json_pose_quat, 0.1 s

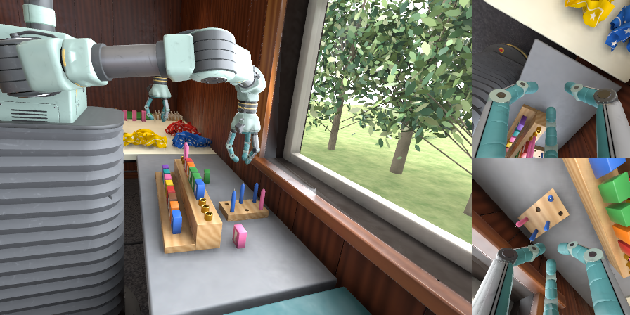R 574 -122 174, 3 0 -100, -41 91 -1, 24, tips 0 -20 146, 18 10 146, -18 10 146. L 365 398 203, 0 0 -100, 54 84 0, 49, tips 0 33 146, 28 -17 147, -28 -17 147. Base. Camera 230 -884 427, 37 88 -29, 93 -36 11
{"right": {"position": [0.574, -0.122, 0.174], "rotation": [0.016, -0.210, 0.978, -0.002], "gripper": 0.024, "thumb": [0.000, -0.020, 0.146], "index": [0.018, 0.010, 0.146], "middle": [-0.018, 0.010, 0.146]}, "left": {"position": [0.365, 0.398, 0.203], "rotation": [0.000, -0.280, -0.960, 0.002], "gripper": 0.049, "thumb": [0.000, 0.033, 0.146], "index": [0.028, -0.017, 0.147], "middle": [-0.028, -0.017, 0.147]}, "base": [0.000, 0.000, 0.000]}

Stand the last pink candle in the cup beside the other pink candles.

{"right": {"position": [0.612, -0.173, 0.143], "rotation": [0.024, -0.232, 0.973, -0.006], "thumb": [0.000, -0.019, 0.146]}, "left": {"gripper": 0.050}}
